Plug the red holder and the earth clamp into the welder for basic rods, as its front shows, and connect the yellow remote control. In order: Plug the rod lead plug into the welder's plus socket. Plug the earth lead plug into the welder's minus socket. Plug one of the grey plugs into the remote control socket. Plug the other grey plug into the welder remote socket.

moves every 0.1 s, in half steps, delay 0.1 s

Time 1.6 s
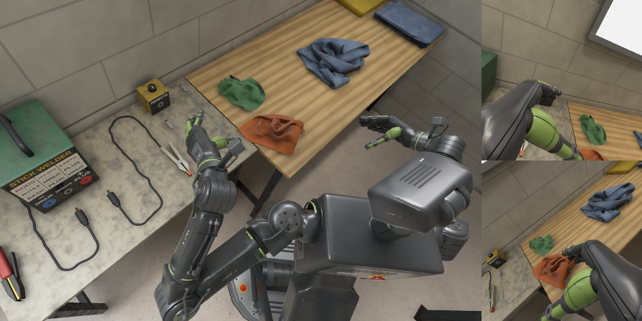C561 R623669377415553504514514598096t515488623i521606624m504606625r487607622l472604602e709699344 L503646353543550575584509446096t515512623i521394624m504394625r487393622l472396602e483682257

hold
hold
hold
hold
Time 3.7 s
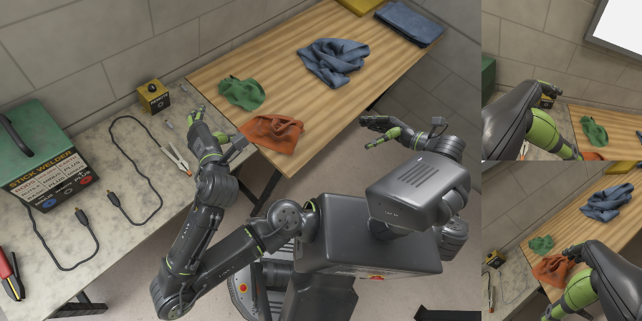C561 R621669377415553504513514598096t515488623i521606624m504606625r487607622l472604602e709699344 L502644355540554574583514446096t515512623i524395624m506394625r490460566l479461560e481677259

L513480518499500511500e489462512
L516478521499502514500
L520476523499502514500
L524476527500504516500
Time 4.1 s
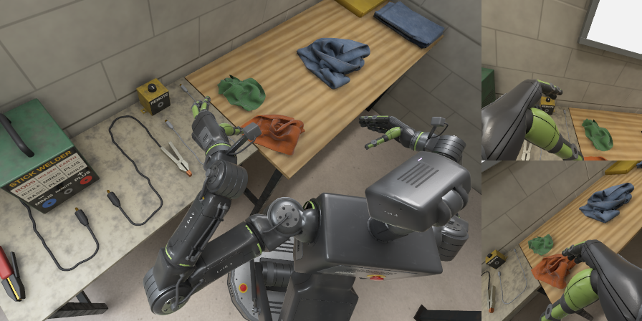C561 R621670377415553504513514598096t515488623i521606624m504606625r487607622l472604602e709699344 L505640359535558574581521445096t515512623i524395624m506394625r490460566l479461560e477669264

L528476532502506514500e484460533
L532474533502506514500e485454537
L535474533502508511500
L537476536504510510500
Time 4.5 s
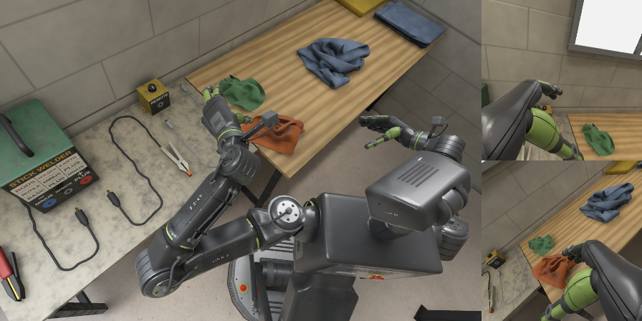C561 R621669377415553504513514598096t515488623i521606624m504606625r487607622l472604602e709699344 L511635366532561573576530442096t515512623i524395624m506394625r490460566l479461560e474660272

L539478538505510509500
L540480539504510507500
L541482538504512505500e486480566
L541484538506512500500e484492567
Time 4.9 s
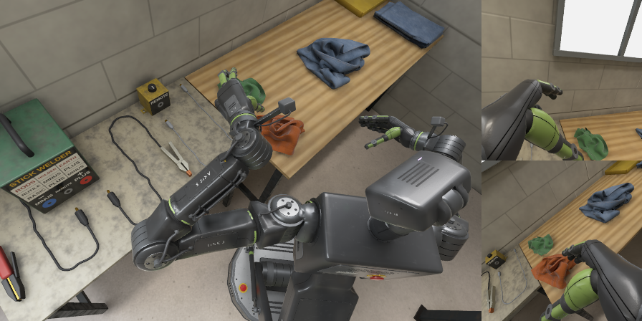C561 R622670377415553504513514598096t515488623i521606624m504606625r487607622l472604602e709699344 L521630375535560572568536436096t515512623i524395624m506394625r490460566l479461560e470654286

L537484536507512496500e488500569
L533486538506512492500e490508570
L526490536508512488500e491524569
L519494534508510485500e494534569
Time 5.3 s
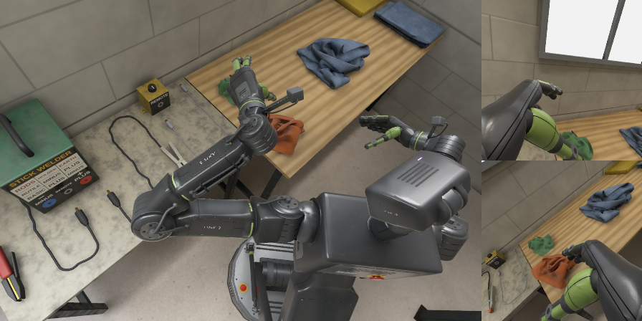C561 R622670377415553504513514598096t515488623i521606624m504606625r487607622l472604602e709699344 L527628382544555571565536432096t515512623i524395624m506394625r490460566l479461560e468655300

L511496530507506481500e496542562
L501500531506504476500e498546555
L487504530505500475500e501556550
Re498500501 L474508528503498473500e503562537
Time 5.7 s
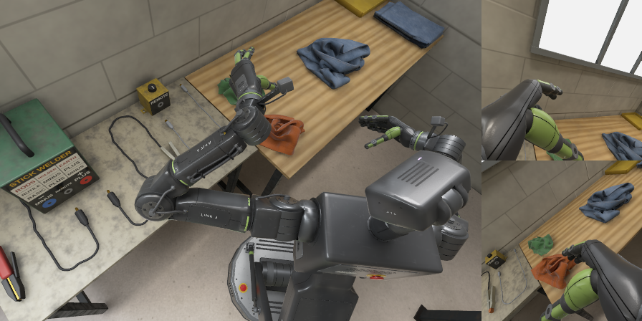C561 R622670377415553504513514598096t515488623i521606624m504606625r487607622l472604602e709699344 L527627389554544572568528432096t515512623i524395624m506394625r490460566l479461560e468665313

L461512526505494472500e505568524
L440518526506486468500e508580515
L420524524508480469500e510586502
L407530521509476474500e515586492
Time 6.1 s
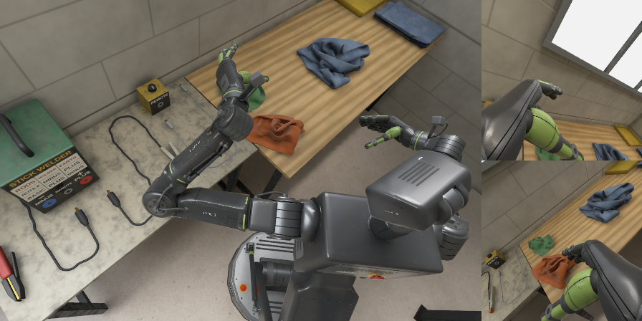C561 R622670378415553504513514598096t515488623i521606624m504606625r487607622l472604602e709699344 L515630396556528578578514439096t515512623i524395624m506394625r490460566l479461560e470682316

L391540513509470476500e518586479
L377550499507464478500e522584465
L368562486504460480500e527580455
L362570470501456483500e529572445
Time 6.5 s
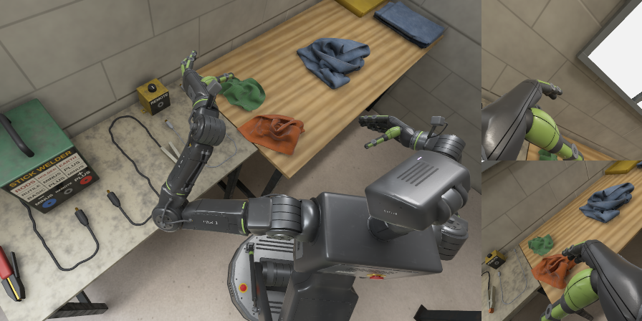C561 R621670378415553504513514598096t515488623i521606624m504606625r487607622l472604602e709699344 L484643397535514593594501465096t515512623i524395624m506394625r490460566l479461560e475701309

L363574453497454487500e530562437
L364578433494450490500e532552430
L368580416491450492500e535544424
L375582400486450496500e538538422
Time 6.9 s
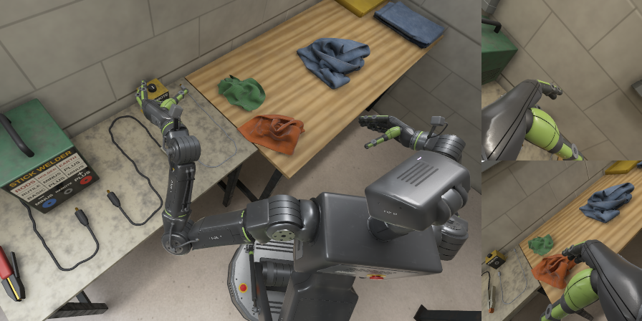C561 R621670377415553504513514598096t515488623i521606624m504606625r487607622l472604602e709699344 L452660382501518598600493500096t515512623i524395624m506394625r490460566l479461560e482713294

L381588386480450502500e542532418
L385596372473452502500e547526417
L400596364469456501500e548520424
L417592363466460501500e547516432
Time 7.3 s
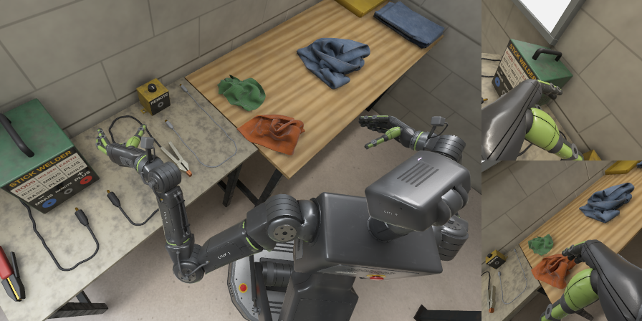C561 R621670377415553504513514598096t515488623i521606624m504606625r487607622l472604602e709699344 L426682353468537587593498535096t515512623i524395624m506394625r490460566l479461560e492719276

L434586364465464499500e547510438
L450574371465470499500e545504445
L462564374466474498500e542500450
L472552383470476499500e537500457
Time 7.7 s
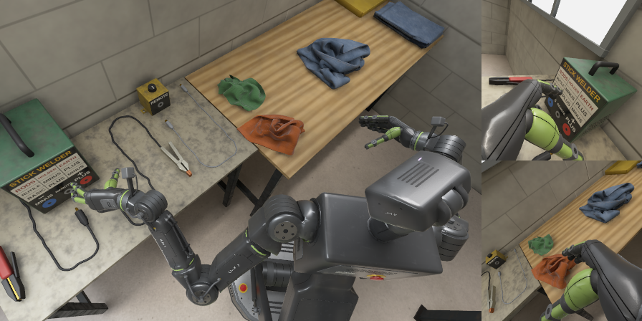C561 R621670377415553504513514598096t515488623i521606624m504606625r487607622l472604602e709699344 L414699324451557566583509554096t515512623i524395624m506394625r490460566l479461560e502720263

L481542397475478498500e531498462
L489532411477482499500
L492522427482486497500
L495516443485490498500
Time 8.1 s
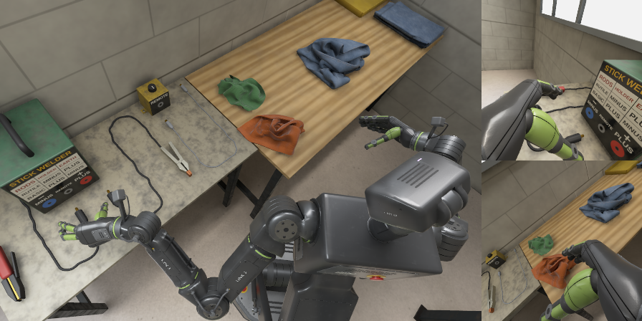C561 R621669377415553504513514598096t515488623i521606624m504606625r487607622l472604602e709699344 L411705306445565552577516562096t515512623i524395624m506394625r490460566l479461560e508720256

L500510463489494499500
L501504480494496500500
hold
hold
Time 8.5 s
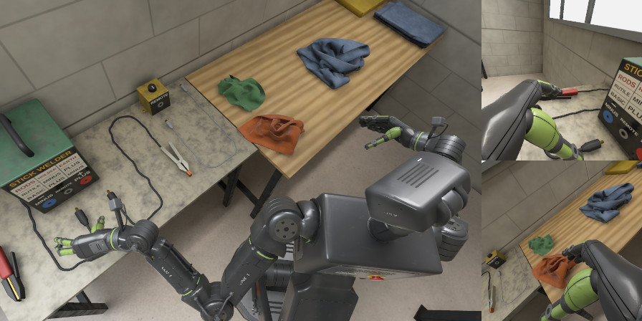C561 R621669377415553504513514598096t515488623i521606624m504606625r487607622l472604602e709699344 L410707301444568546575519563096t515512623i524395624m506394625r490460566l479461560e509719254

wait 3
L503494503
hold
L503496503
hold
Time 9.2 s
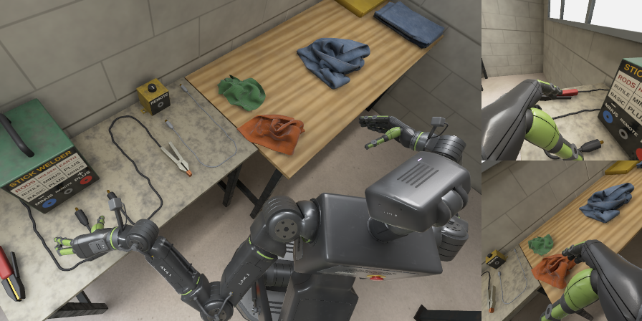C561 R621669377415553504513514598096t515488623i521606624m504606625r487607622l472604602e709699344 L411707301444568546575519563096t515512623i524395624m506394625r490460566l479461560e509719254

hold
L498508507t500495501i500507501m500506500
L494518511t500488501i500515501m500512500
L491524514t500488501i500514501m500512500
L492528515t500487500i500511500m500512500
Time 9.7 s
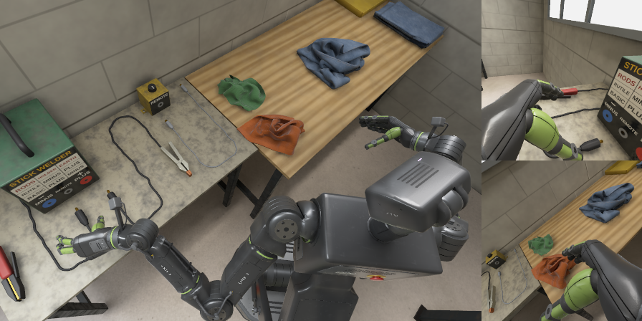C561 R621669377415553504513514598096t515488623i521606624m504606625r487607622l472604602e709699344 L410710302444568546575519563085t515504624i524406626m506402625r490460566l479461560e509721256

L490532516t500488500i500511500m500512500
L487536519t500487500i500511500m500512500e502510514
L486540520t500488500i500510500m500512500e500510516
L486540520t500496500i500505500m500505500e500514518
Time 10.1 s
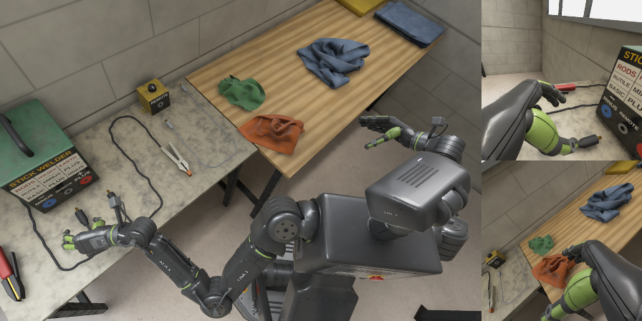C561 R621669377415553504513514598096t515488623i521606624m504606625r487607622l472604602e709699344 L406719306444568546575519563052t515487624i524421626m506419625r490460566l479461560e509723259

L486540520t500497500i500503500m500505500e499516520
L486540520t500502500m501500500e499514520
L486538520t500491499i499506499m500505499r500500499l500499498e497512521
L486534520t500497500i500501500m500501500r500499500l500499499e497512521
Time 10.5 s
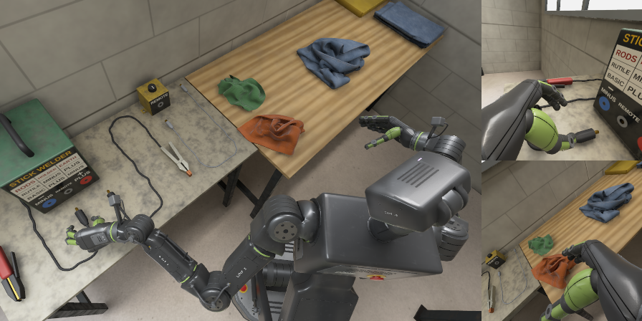C561 R621669377415553504513514598096t515488623i521606624m504606625r487607622l472604602e709699344 L403727310444568546575519563048t515486624i524424626m506422625r490460566l479461560e509726264

L487530519t500489499i500505499m500506499r500500499l500500499e494510521
L487528519t500502500i500497500m500499500r500500501l500500501e495508518
L489522515e495506518
L492516512e496506514
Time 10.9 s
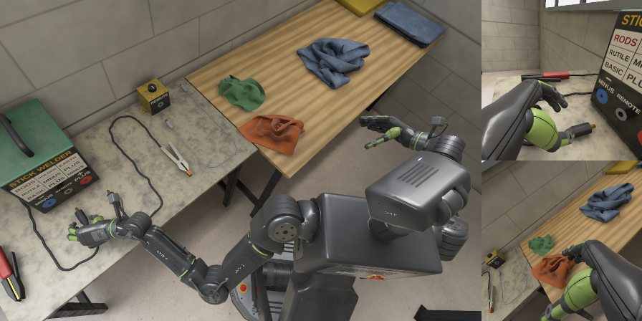C561 R621670377415553504513514598096t515488623i521606624m504606625r487607622l472604602e709699344 L400734314444568547575519563038t515479624i524426625m506425625r490460566l479461560e508728268

L494512511e496504511
L495508510e495504510
L497504505e497502505
Le498500501
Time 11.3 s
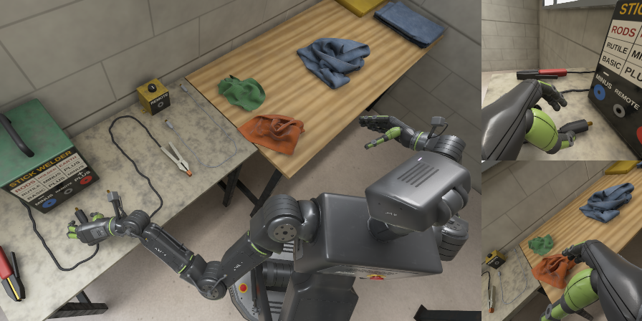C561 R621670377415553504513514598096t515488623i521606624m504606625r487607622l472604602e709699344 L398737316444568546575519564044t515482624i523424625m506424625r490460566l479461560e507729270

hold
L503496500498500501500
hold
hold
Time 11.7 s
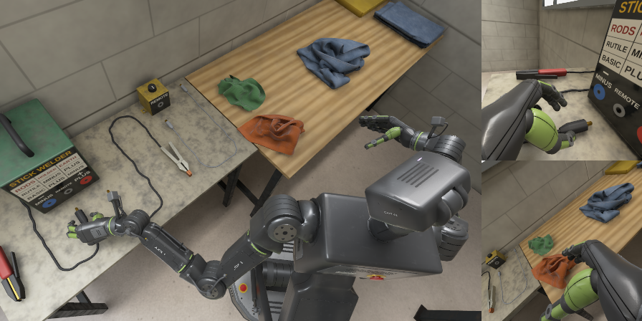C561 R621670377415553504513514598096t515488623i521606624m504606625r487607622l472604602e709699344 L398737316443568546575519563044t515482624i523424625m506424625r490460566l479461560e507729270

hold
hold
hold
L502498499
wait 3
L486510515t500497500i500501500m500501500l500500499
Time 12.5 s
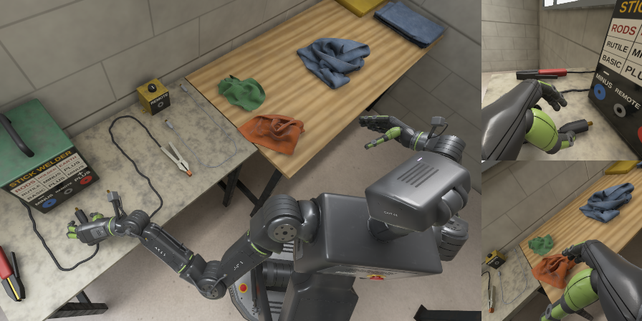C561 R621670377415553504513514598096t515488623i521606624m504606625r487607622l472604602e709699344 L398737316443568546575519563044t515482624i523424625m506424625r490460566l479461560e507729270

L468524528t501489499i500505500m500505500r500500498l500500498
L468534528t500495500i500502500m500502500r500500499l500500499
L477536520t501487498i500507499m500506499r500500497l500500498
L489534509t499506501i500498500m500499500r500500501l500500501e496502514
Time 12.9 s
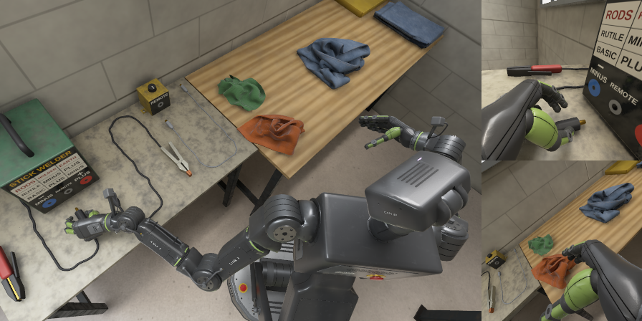C561 R621670377415553504513514598096t515488623i521606624m504606625r487607622l472604602e709699344 L391744321443568546575519563032t516474624i523428625m506427625r490460565l478461558e503730277

L498528504
L503516500m500497501
hold
Ll501500500
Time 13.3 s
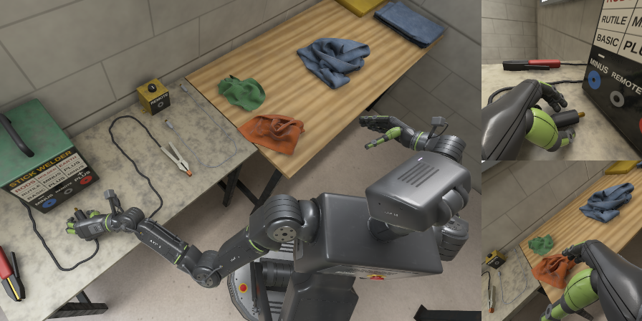C561 R622670377415553504513514598096t515488623i521606624m504606625r487607622l472604602e709699344 L391748322443568546575520563038t516478624i523425625m506426625r490460566l478461560e504730278

Lt498504500
Lt498496500i500504500m500505500
L502502499500500500500
L500502497t499496500i500504500m500505500
Lt499496500i500504500m500505500
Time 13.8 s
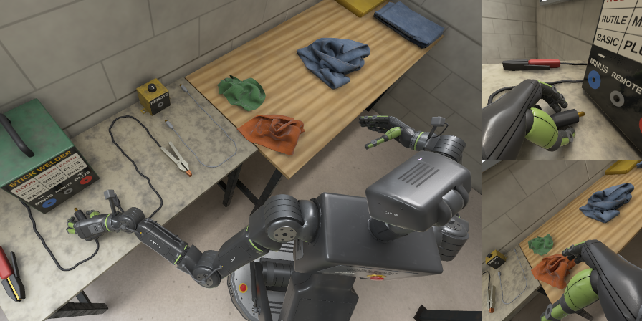C561 R622670377415553504513514598096t515488623i521606624m504606625r487607622l472604602e709699344 L391748322443568547575519563031t517476624i523429625m506430625r490460566l479461559e504730278

L500500497t498497500i500504500m500505500
Lt498497500i500504500m500505500
Lt498496500i500504500m500505500
Lt498499500i500504500m500505500
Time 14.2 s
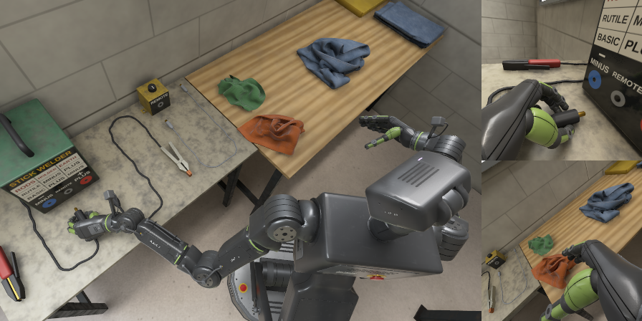C561 R621670377415553504513514598096t515488623i521606624m504606625r487607622l472604602e709699344 L390748321443568546575519563023t517473625i523433625m506436626r490460566l479461559e504730278

Lt498501500i500502500m500500499
Lt500480494i499509498m500510496r500500499l500500499
Lt503462483i498518493m499519490r500500497l500500497
Lt506450471i497525489m499525486
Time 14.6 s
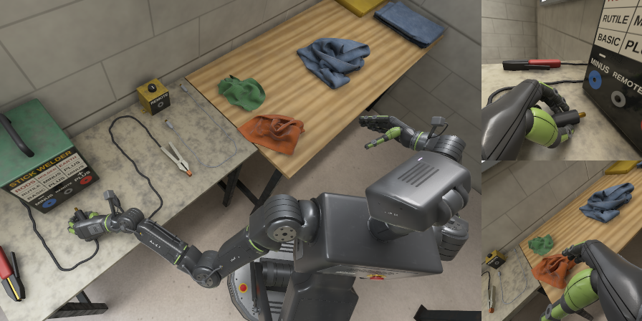C561 R621670377415553504513514598096t515488623i521606624m504606625r487607622l472604602e709699344 L390748321443568546575519563019t517471624i524436625m506437625r490460565l479461558e504730278

Lt504457478i497521492m499522489r500500497
Lt504460480i496518493m499520490r500500497l501500498
Lt505456476i494520492m502523488l501499498
Lt506452472i496524490m505524487r500500497l500499498
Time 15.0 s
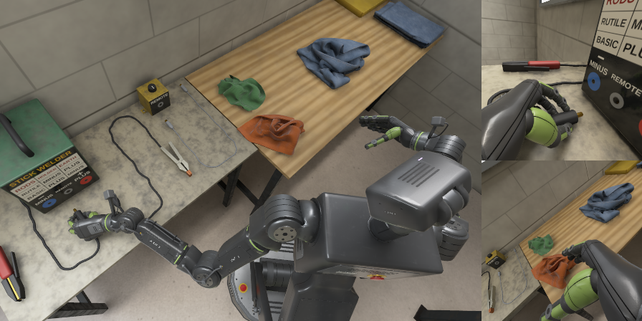C561 R622670377415553504513514598096t515488623i521606624m504606625r487607622l472604602e709699344 L390747321443568546575520563016t516469624i524437625m501439624r491460561l479460555e503730278

L503502497r500500497l500500498
L506478495t506451471m501526486l500500498
L515452492t505455476i490517493m499524488r500499497l500500498
L531438505t504460482i490512496m499521491l500499498
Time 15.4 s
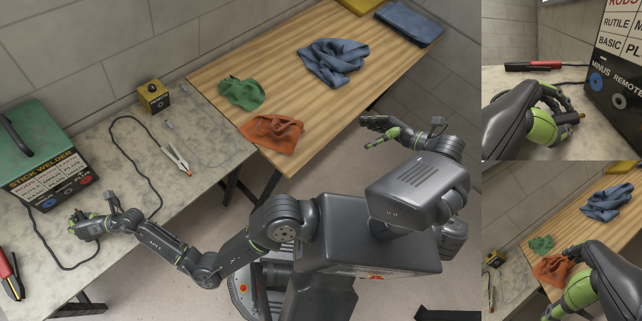C561 R621669377415553504513514598096t515488623i521606624m504606625r487607622l472604602e709699344 L393742320443568546575519563016t516470624i528441624m507438625r491460558l479460553e504729276

L547442523500498500500t504458480i491515495m498523490
L556458549500494500500t505454476i493520492m497525487r499499499e512516516
L556478568500494500500t506450471i494524489m495528484l500499499e509520532
L536492575500494500500t507448468i494525488m496530483r499499499e500516545
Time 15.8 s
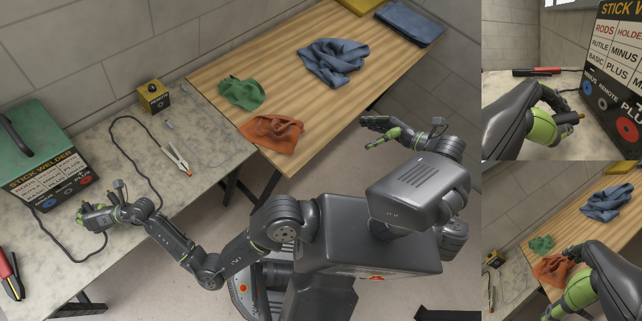C561 R622670377415553504513514598096t515488623i521606624m504606625r487607622l472604602e709699344 L403735329442568545573519566016t515470625i523439625m507438626r490459556l479459551e507732278

L511500570t508448469r500498499e488508550
L492502552e482500540
L485504532e481496527
L488500513
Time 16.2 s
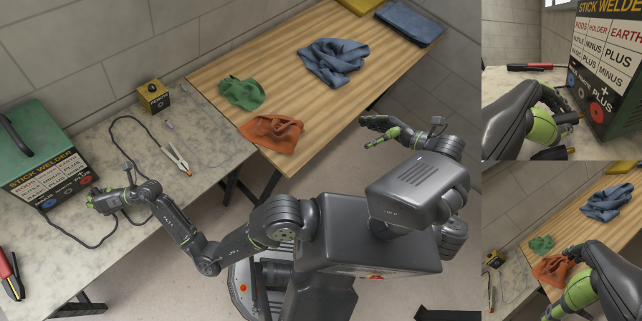C561 R621670377415553504513514598096t515488623i521606624m504606625r487607622l472604602e709699344 L402736340441568543572519567016t516470625i526440625m506438627r490457556l478458551e504733287

L498496504500500500500
L503496500
hold
hold
hold
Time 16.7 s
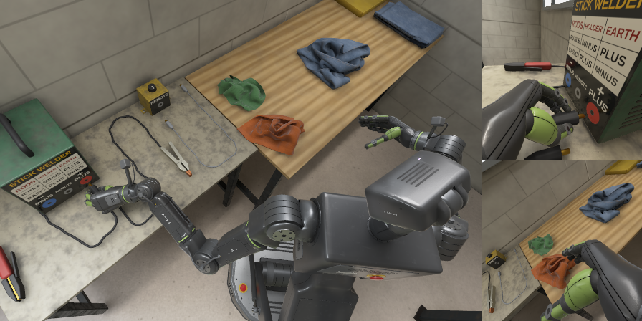C561 R621670377415553504513514598096t515488623i521606624m504606625r487607622l472604602e709699344 L402736341441568543571519567016t516470625i526440625m506438627r490457556l478458551e503733288

L497498503504502505500
L491498505507504508500
L489498509
L491498511501502502500
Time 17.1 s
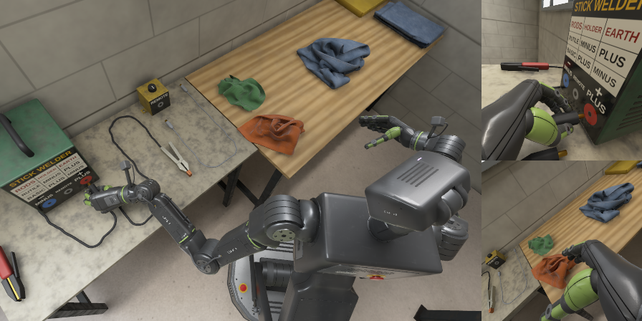C561 R621670377415553504513514598096t515488623i521606624m504606625r487607622l472604602e709699344 L400736342440565547572519566016t516470625i526440625m506438627r490457556l478458551e503733288

L491496511
L491496511
L492496512
L492496509
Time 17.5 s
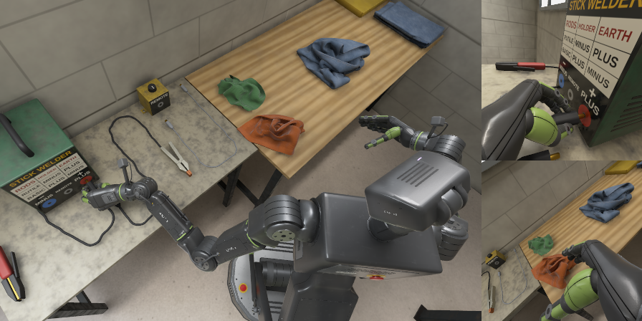C561 R621670377415553504513514598096t515488623i521606624m504606625r487607622l472604602e709699344 L398736344440565547572519566016t516470625i526440625m506438627r490457556l478458551e501732290

L497498505
L498498504
hold
hold
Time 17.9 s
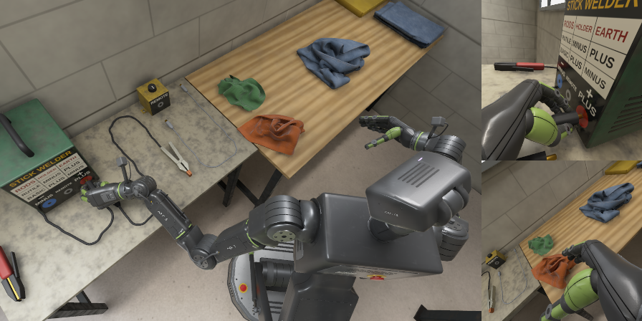C561 R622670377415553504513514598096t515488623i521606624m504606625r487607622l472604602e709699344 L397736345440565547572519566016t516470625i526440625m506438627r490457556l478458551e501732291

hold
L497498505500498500500
L495498510
L495498512500498500500
L492498515500496500500
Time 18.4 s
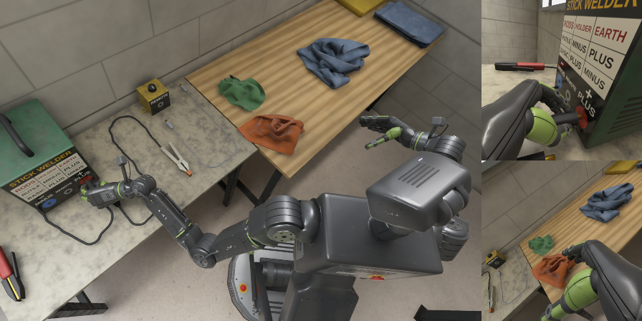C561 R622669377415553504513514598096t515488623i521606624m504606625r487607622l472604602e709699344 L396736346439565546571519568016t515470625i526440625m506438627r490457556l478458551e500732293

L492498515
L495496515498498501500
L493498517500498500500
L492498518
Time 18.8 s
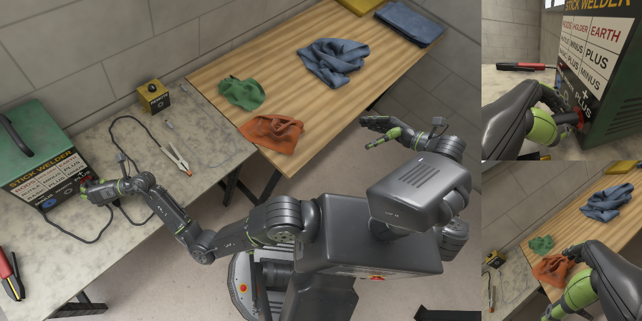C561 R622669377415553504513514598096t515488623i521606624m504606625r487607622l472604602e709699344 L396736346438565544569519570015t513470625i526441625m506438627r490457556l478458551e499732295

L489498521500500500500
L487498522
hold
hold
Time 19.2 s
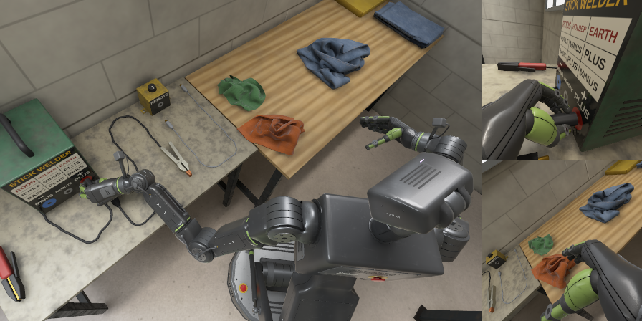C561 R622669377415553504513514598096t515488623i521606624m504606625r487607622l472604602e709699344 L395735347438566542568519570015t512470624i526441624m506437627r490457556l478458551e499731297

hold
L490500522501500502500
hold
L489500521500500500500
L493498519e491492505
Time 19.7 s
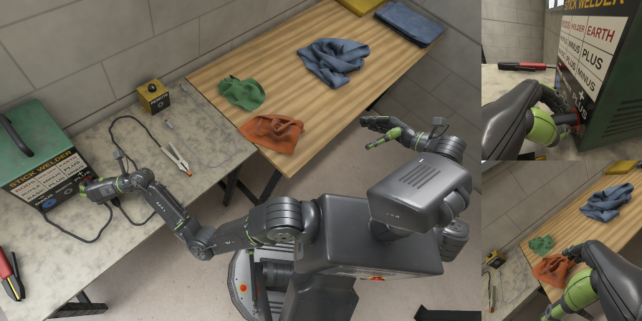C561 R622669377415553504513514598096t515488623i521606624m504606625r487607622l472604602e709699344 L395735348437566541567519572015t511470624i526441624m506437627r490457556l478458551e498731298

L492500521501502502500e491494505
L492500521e494496508
L492500521501502502500e495496510
Le494496508
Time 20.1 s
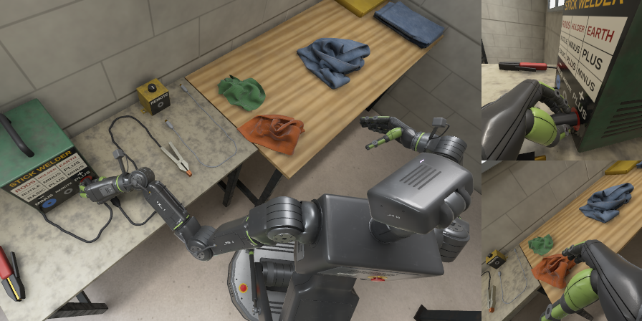C561 R622669377415553504513514598096t515488623i521606624m504606625r487607622l472604602e709699344 L395735348437566541566519572015t511469624i526442624m506437627r490457556l478458551e498730298

hold
hold
L495500515
L496500511501506502500
L501498507
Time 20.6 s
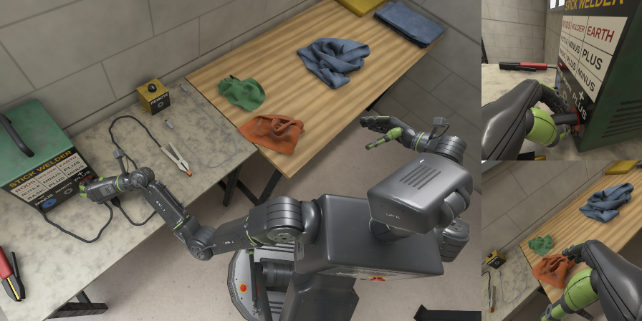C561 R622669377415553504513514598096t515488623i521606624m504606625r487607622l472604602e709699344 L395735348437566541567519572015t511469624i526441624m506437627r490457556l478458551e498731298

L503498503501506502500
L506498500501506502500
L507498499
L507496499500504500500
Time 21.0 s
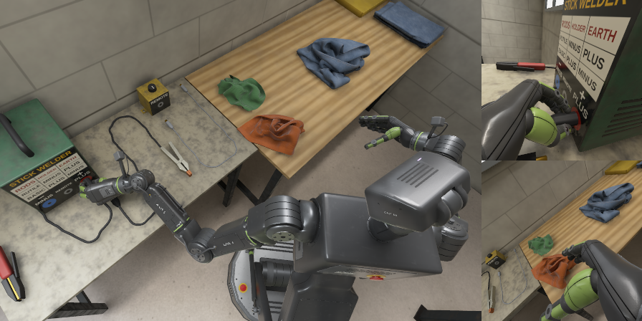C561 R621669377415553504513514598096t515488623i521606624m504606625r487607622l472604602e709699344 L395736347438565544569519570015t513470625i526441625m506437627r490457556l478458551e499731296

L507496499
hold
hold
L503496500500500500500
hold
